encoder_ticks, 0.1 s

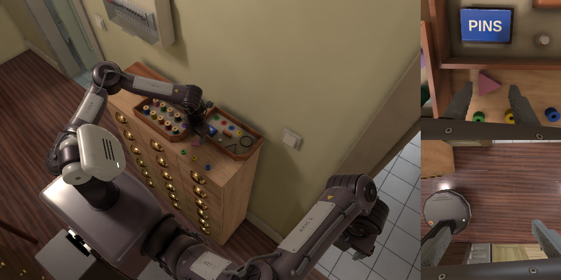R joints 7 140 -15 96 -78 49 91, 349 -529 279, 0 0 -100, 0 -100 0, 110. L joints 108 21 -116 88 -70 17 -31, 522 91 50, 0 0 -100, -14 -99 0, 49. Torso joints 884. Base. Camera -11 -400 1087, 44 35 -83, 59 -80 -2
2128,3642,1876,3144,1157,2603,3088,110,3279,2283,726,3053,1247,2245,1691,49,884,0,0,2048

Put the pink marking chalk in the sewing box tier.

2126,3645,1876,3142,1156,2606,3086,110,3272,2281,713,3058,1264,2238,1727,49,882,0,0,2048
